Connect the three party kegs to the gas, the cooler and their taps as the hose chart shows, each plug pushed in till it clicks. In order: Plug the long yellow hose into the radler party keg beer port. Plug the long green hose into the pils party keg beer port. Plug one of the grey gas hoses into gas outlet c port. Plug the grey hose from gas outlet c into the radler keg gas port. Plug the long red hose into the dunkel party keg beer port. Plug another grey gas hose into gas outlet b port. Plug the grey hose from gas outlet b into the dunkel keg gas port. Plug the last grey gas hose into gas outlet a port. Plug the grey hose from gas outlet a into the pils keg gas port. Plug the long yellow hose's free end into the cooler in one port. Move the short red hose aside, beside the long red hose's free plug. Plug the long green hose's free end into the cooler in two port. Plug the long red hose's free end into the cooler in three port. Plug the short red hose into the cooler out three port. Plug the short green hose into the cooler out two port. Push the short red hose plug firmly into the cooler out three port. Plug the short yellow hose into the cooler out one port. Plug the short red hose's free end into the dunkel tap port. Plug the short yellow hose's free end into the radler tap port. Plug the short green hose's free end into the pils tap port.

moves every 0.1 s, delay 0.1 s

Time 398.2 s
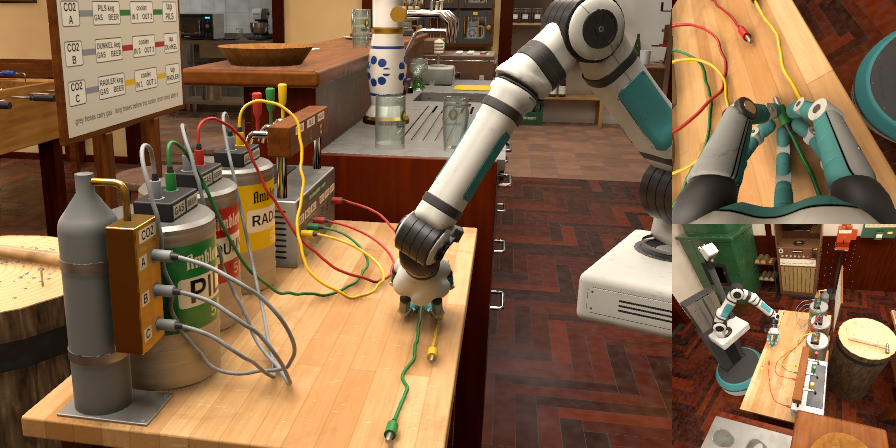C516 R540628593510568572490573432020t500481647i518494647m511514646r489514646l482494647e596505564

Rt500505500
Rt500505500i495502500l505502500
Rt500505500i495502500l505502500
Rt500506500i495502500l505502500
Rt500506499i498500499l502500499
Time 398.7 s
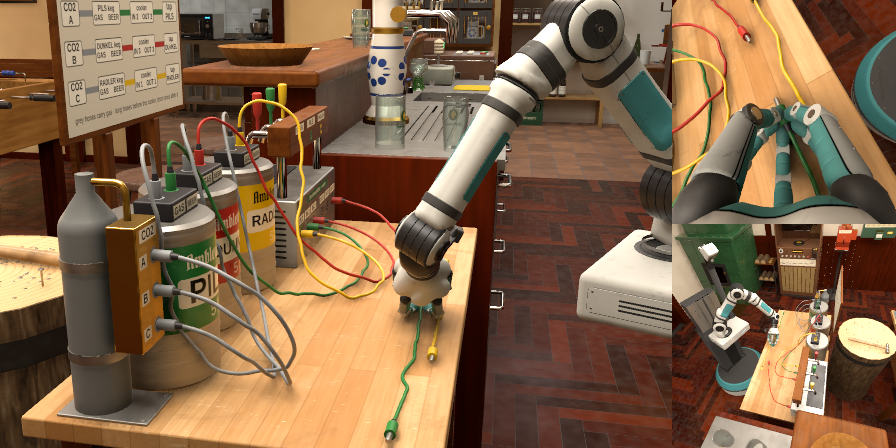C516 R540629593510568572490573432015t500488647i512496647m511513646r489513646l487496647e596506564

Rt500503499i496500498m499501500r501501500l504500498
Rt500507495i489503493m494494496r506494496l511502493
Rt500512492i481505489m489488491r511488491l519505489
Rt500516489i477506484m486484487r514484487l523506484
Rt500514491i478506485m487485488r513485488l522506485
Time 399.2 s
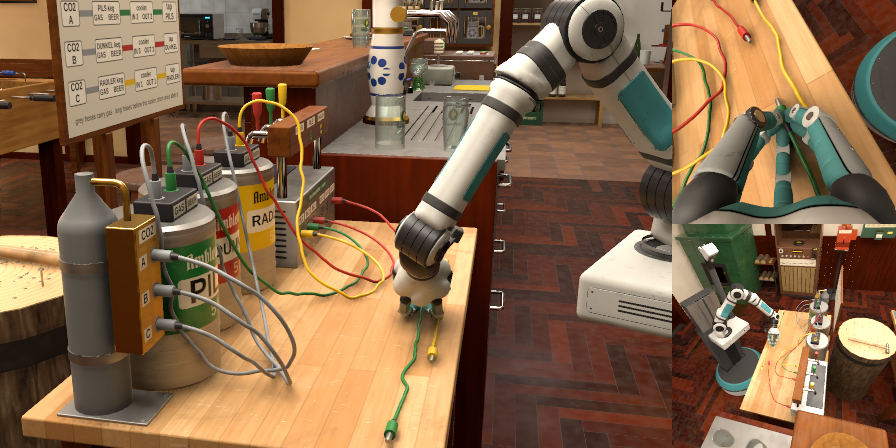C516 R540629593510568572490573432011t500491647i511498647m510512646r489512646l489497647e595506564

Rt500514491
hold
hold
hold
R501498501
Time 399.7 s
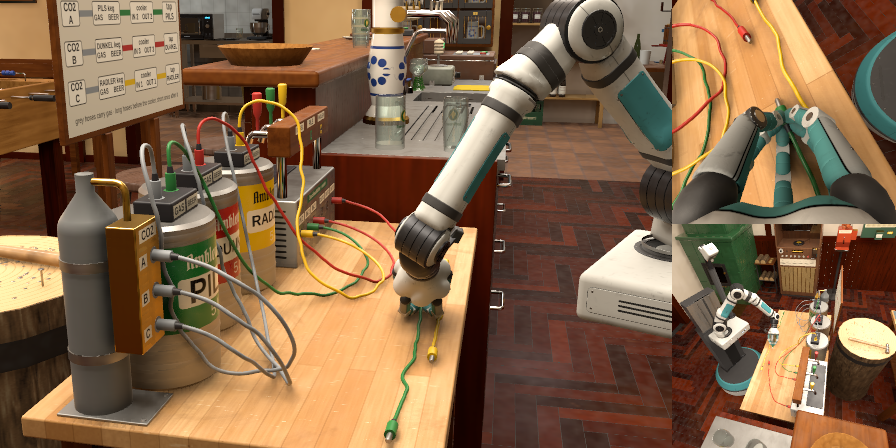C516 R540629593510568572491573433009t500492646i510498647m510511645r490511645l490498646e595506564

R501495501
R502488501
R502481501
R501476500
R501475500
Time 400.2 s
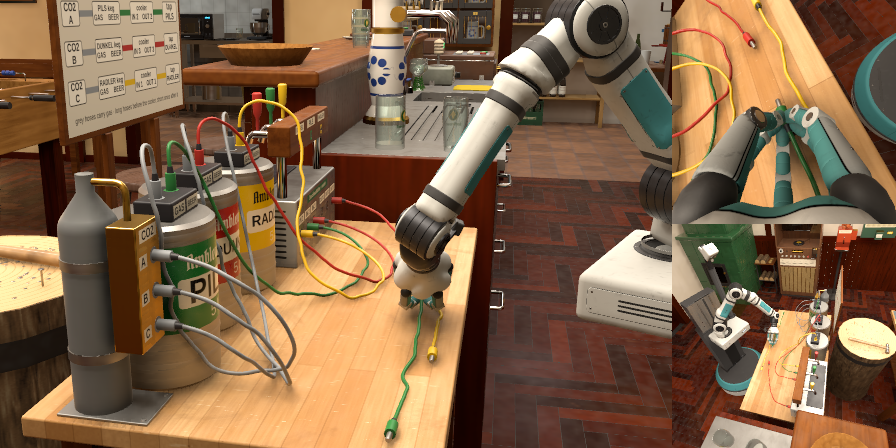C516 R541624593510568572491573432009t500492646i510498647m510511645r490511645l490498646e598503565

R501480500
R501490500
hold
hold
hold
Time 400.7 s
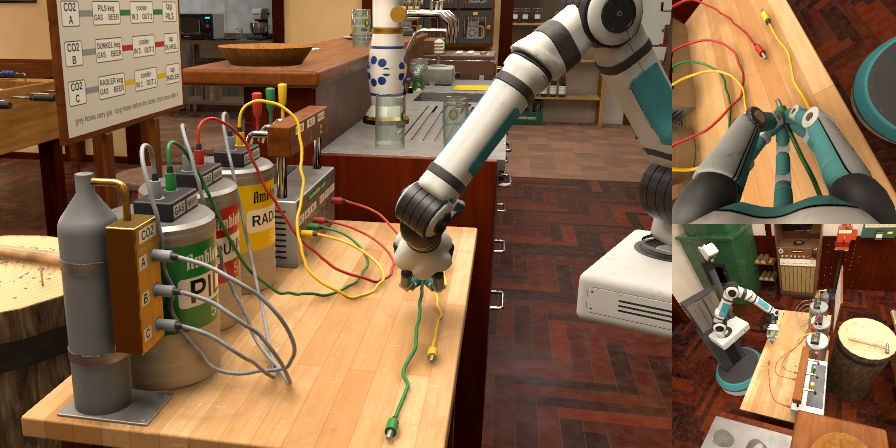C516 R541617593510568572491573432009t500492646i510498647m510511645r490511645l490498646e603500566

R496497517500496500500
R492496535500492500500
R490496547500489500500
R488498552500487499500
R488498554500486499500
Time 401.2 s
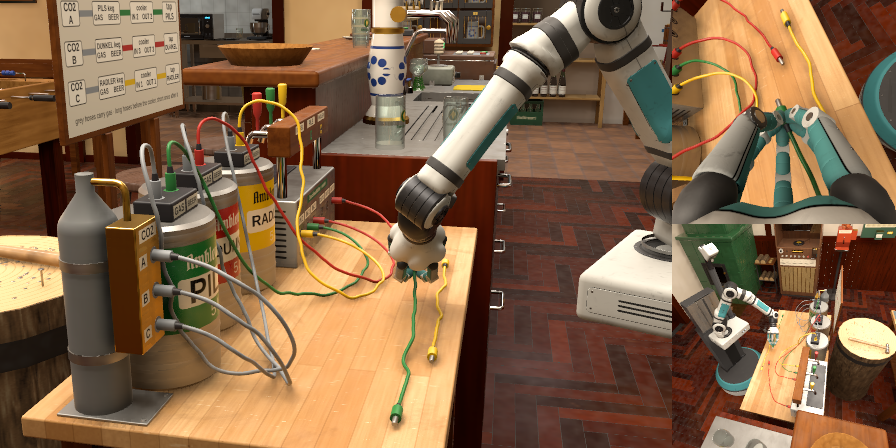C516 R537616606503568573498573432009t500492646i510498647m510511645r490511645l490498646e604498571

R489498554500487500500
R491497554500487500500
R492495555500487500500
R494490555500488500500
R495487554500489501500
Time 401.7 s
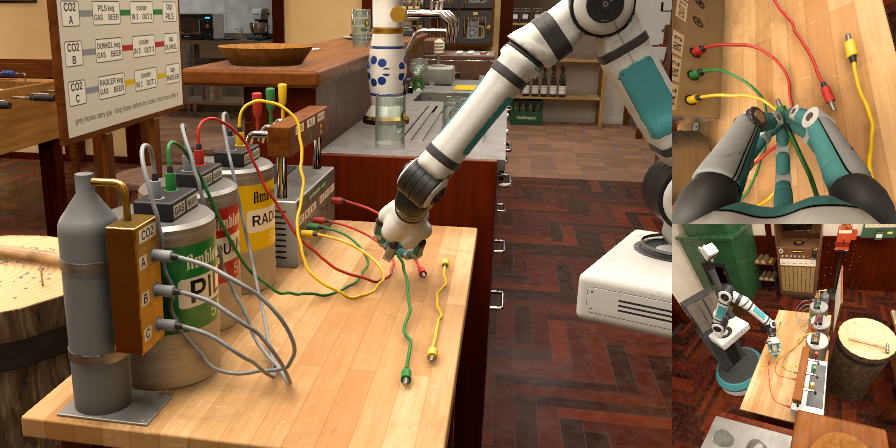C516 R530615635487569571515573433009t500492646i510498647m510511645r490511645l490498646e607496583

R494486554500489501500
R493486554500488501500
R492488555500487501500
R492491555500487500500
R490494555500486501500
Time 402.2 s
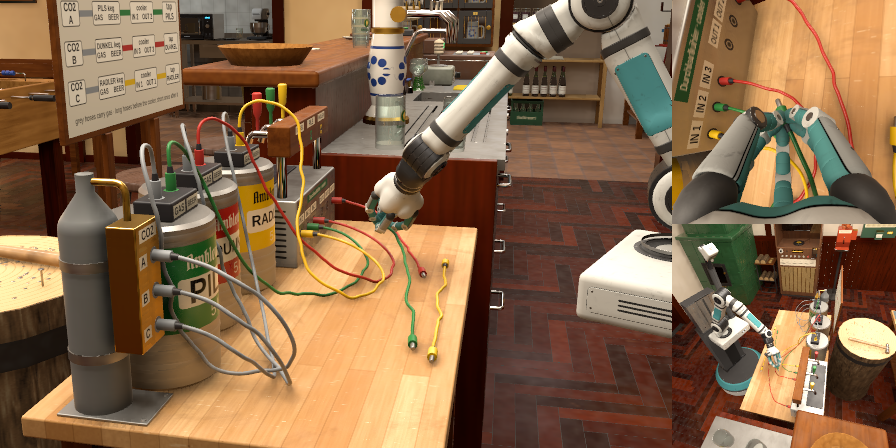C516 R526609664472569566529572437009t500492646i510498647m510511645r490511645l490498646e612495594

R489497555500484501500
R489499554500482501500
R488498552500482502500
R489498544500483503500
R491498535501484503500
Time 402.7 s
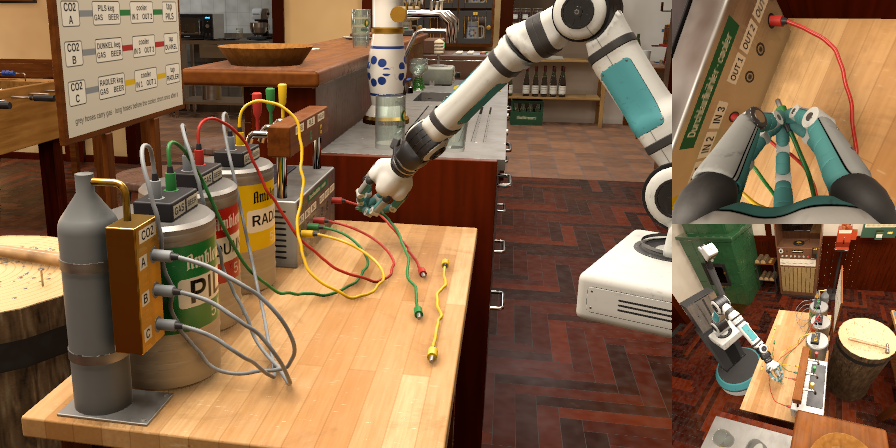C516 R519608693453569555546572448009t500492646i510498647m510511645r490511645l490498646e611501609

R493497531502484503500
R495497530503483504500
R499499528503482505500
R503502524503481506500
R506506520503482505500
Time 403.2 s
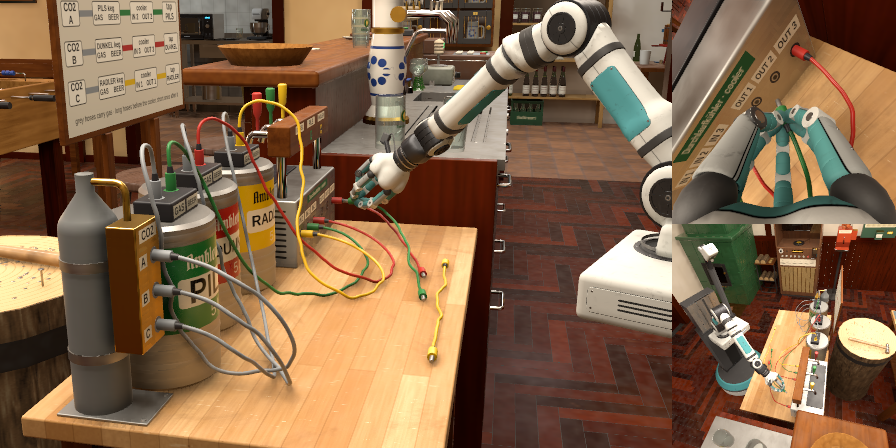C516 R515608709434564539555577466009t500492646i510498647m510511645r490511645l490498646e611508622

R506509516503483504500
R505511512502485504500
R503511509501488503500
R499508507501492502500
R491503505
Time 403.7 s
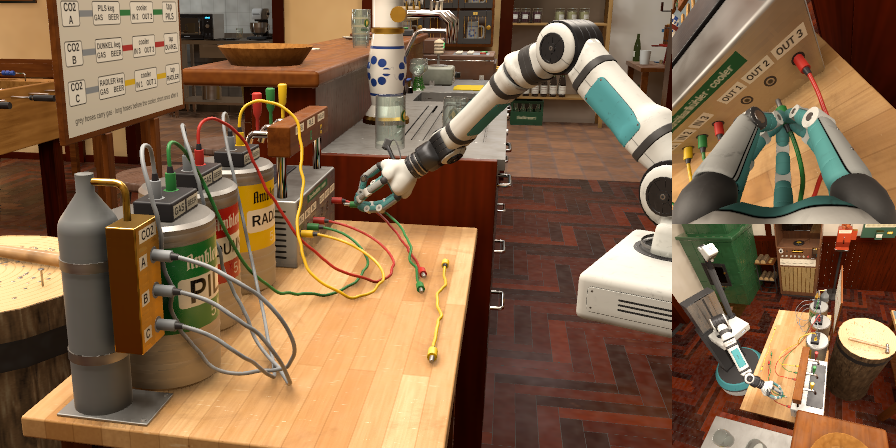C516 R517613717421558520556581486009t500492646i510498647m510511645r490511645l490498646e612517635

R488500503500499501500
R489499502
R493498501
R496498500
R499499500
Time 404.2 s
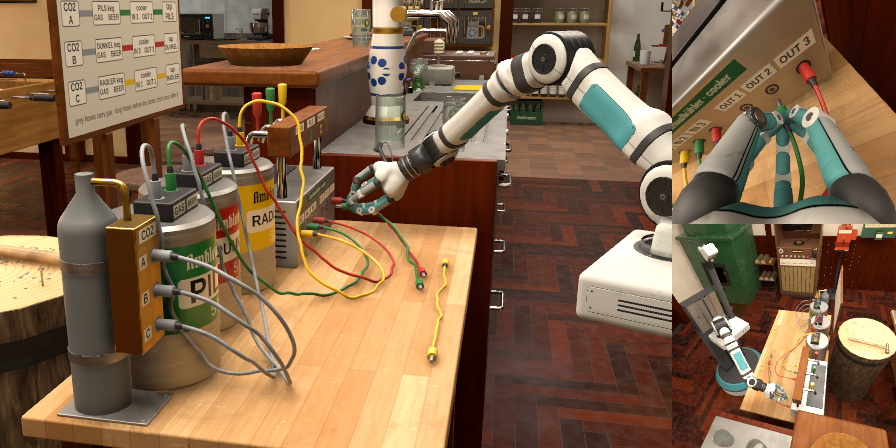C516 R512614719420557518556582488009t500492646i510498647m510511645r490511645l490498646e610522637

hold
hold
hold
R500499499 B501499500
B502497500
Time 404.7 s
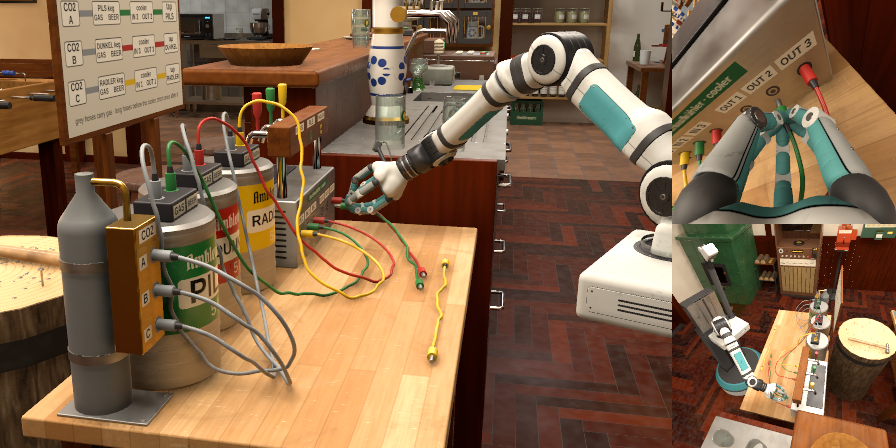C516 R511614719420557518556582488009t500492646i510498647m510511645r490511645l490498646e610522637

B504496500
B506494500
B506493500
B506493500
B505494500
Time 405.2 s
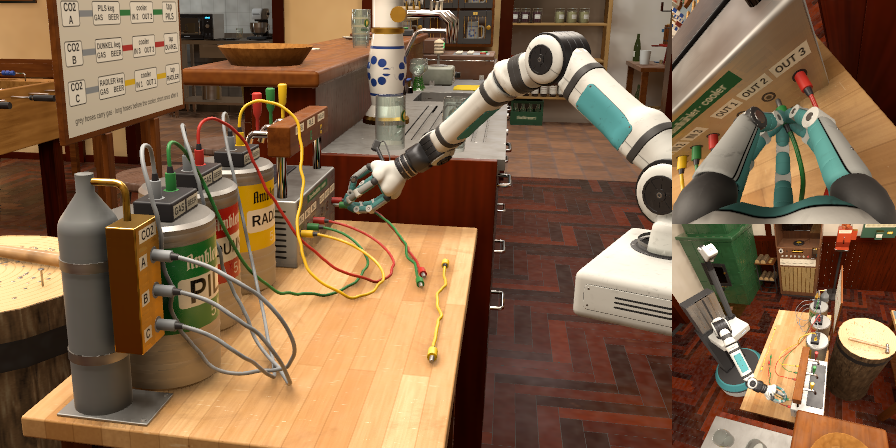C516 R510614722420557518556582488009t500492646i510498647m510511645r490511645l490498646e609522641

B504496500
B502498500
hold
hold
B501499500
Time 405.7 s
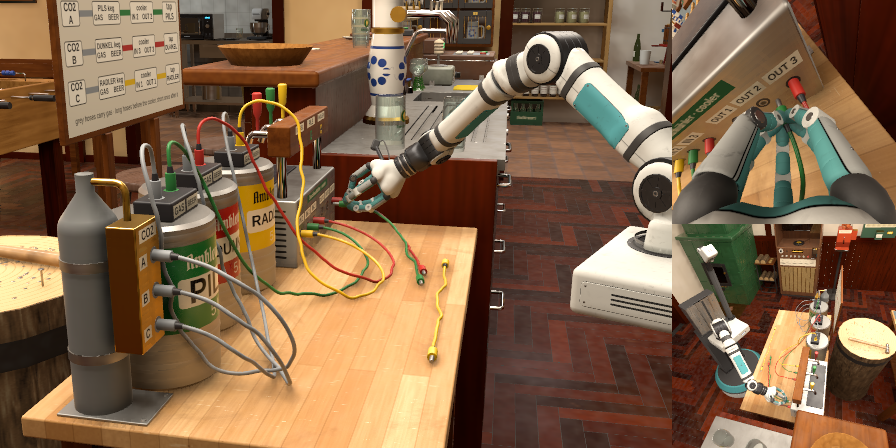C516 R510614725420557518556582488009t500492646i510498647m510511645r489511645l490498646e609522643

hold
hold
B501499500
B502498500
B502498500
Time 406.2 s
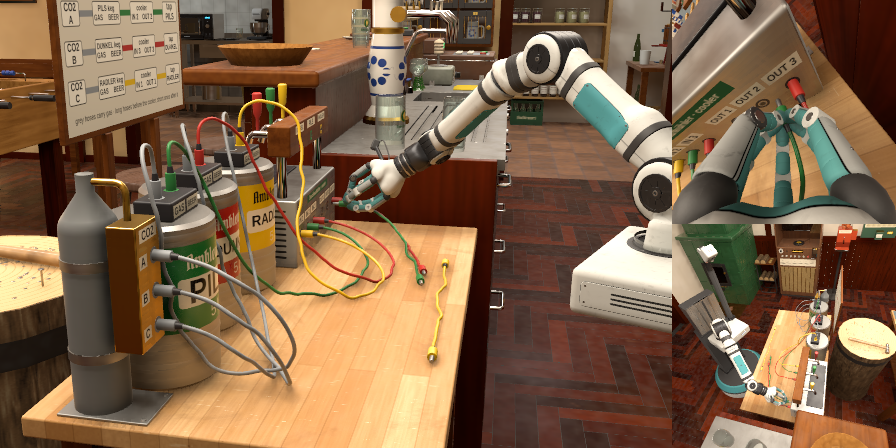C516 R510614725420557518556582488009t500492646i510498647m510511645r489511645l490498646e609522644

B502498499
B502498500
B502497500
B502497500
B503497500
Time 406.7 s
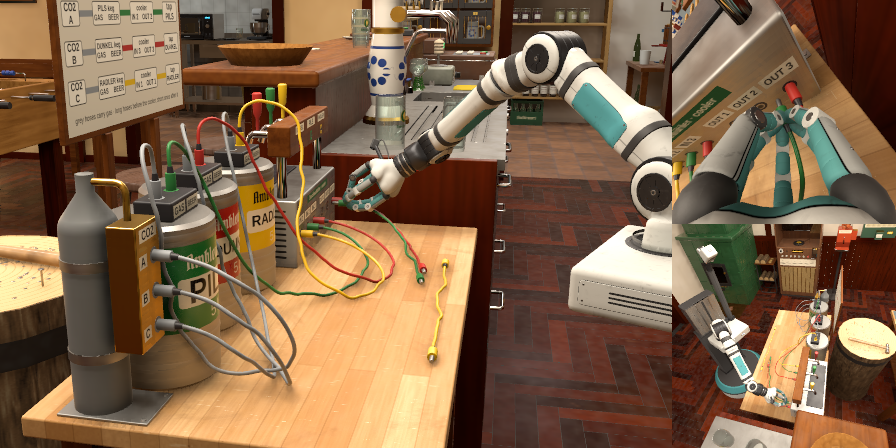C516 R510614727420557518556582488009t500492646i510498646m510511645r489511645l490498646e609522645

B503497500
B503497500
B503497500
B503496500
B504496500
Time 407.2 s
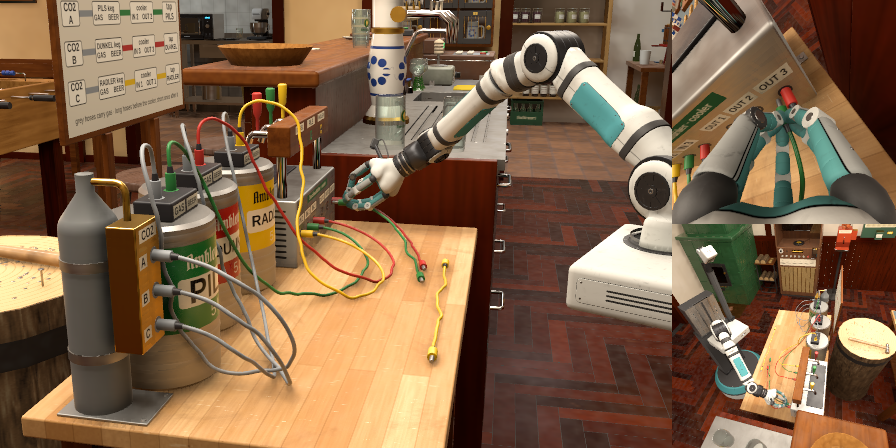C516 R510614729420557518556582488009t500492646i510499646m509511645r489511645l490498646e608522648

B504496500
R500499502501500500500 B504496499
R500498503 B503496499
B504496500
B504496500
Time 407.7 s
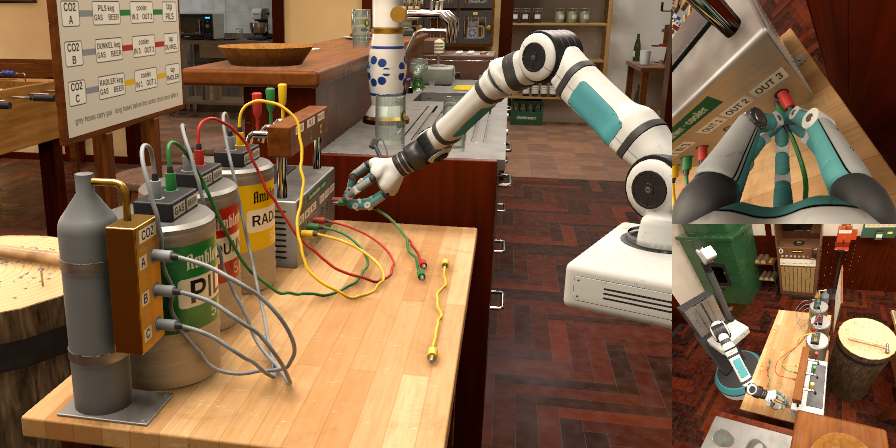C516 R510614731420557517556582488009t500493645i509500646m508512645r488511645l489498647e608522650

B504496499
B504496499
B504495500
B504495500
B504496499
